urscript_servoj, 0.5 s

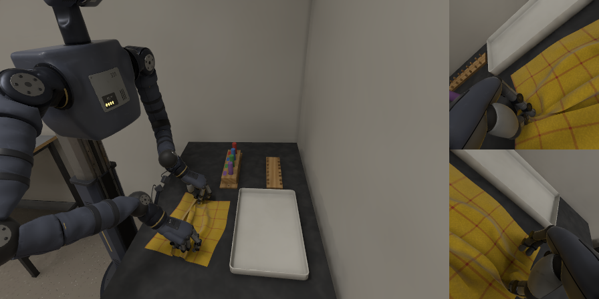R joints 36 50 -93 113 -3 -56 84, 387 -162 30, 1 0 -100, 98 20 1, 52, tips 15 12 124, 25 78 126, 6 78 126, -10 40 64, -21 40 58. L joints -6 18 -52 109 -29 -76 70, 336 67 16, 1 -1 -100, -98 -21 0, 0, tips 12 -46 120, 25 -46 124, 6 -63 122, -10 -43 56, -22 -41 51. Torso joints 823. Camera 714 -588 685, -31 81 -50, 95 32 -7
servoj([0.6368, 0.8709, -1.6187, 1.9740, -0.0538, -0.9856, 1.4596]) # right
rq_move(118) # right
set_thumb([0.015, 0.012, 0.124]) # right
set_index([0.025, 0.078, 0.126]) # right
set_middle([0.006, 0.078, 0.126]) # right
set_ring([-0.010, 0.040, 0.064]) # right
set_little([-0.021, 0.040, 0.058]) # right
servoj([-0.1117, 0.3138, -0.9101, 1.9031, -0.5023, -1.3297, 1.2260]) # left
rq_move(255) # left
set_thumb([0.012, -0.046, 0.120]) # left
set_index([0.025, -0.046, 0.124]) # left
set_middle([0.006, -0.063, 0.122]) # left
set_ring([-0.010, -0.043, 0.056]) # left
set_little([-0.022, -0.041, 0.051]) # left
set_torso([0.823])

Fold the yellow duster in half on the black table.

servoj([0.6633, 0.8783, -1.6393, 1.9907, -0.0422, -0.9948, 1.4663]) # right
rq_move(97) # right
set_thumb([0.015, 0.009, 0.124]) # right
set_index([0.024, 0.084, 0.126]) # right
set_middle([0.007, 0.085, 0.126]) # right
set_ring([-0.010, 0.040, 0.066]) # right
set_little([-0.021, 0.039, 0.059]) # right
servoj([-0.1118, 0.3141, -0.9100, 1.9010, -0.5021, -1.3282, 1.2267]) # left
set_thumb([0.018, -0.062, 0.113]) # left
set_index([0.019, -0.034, 0.118]) # left
set_middle([0.006, -0.058, 0.121]) # left
